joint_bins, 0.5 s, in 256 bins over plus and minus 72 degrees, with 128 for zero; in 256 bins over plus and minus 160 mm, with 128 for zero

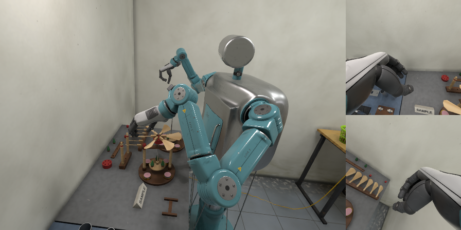R joints -17 61 72 129 70 -113 27, 270 -520 430, 0 -1 -100, 90 -43 0, 6, tips 13 17 124, 20 36 109, 5 38 107. L joints 61 35 -34 128 49 -104 83, 460 132 427, 11 -46 -88, -97 -24 0, 31, tips 15 -23 125, 22 -69 125, 4 -70 125. Torso joints 415. Base. Camera 491 713 784, -21 -87 -44, -98 20 7

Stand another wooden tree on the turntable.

128 128 128 128 128 128 128 15 128 128 128 128 128 128 128 128 128 128 128 128 128 128 128 128 85 128 128 128 128 128 128 128 128 128 128 164 203 137
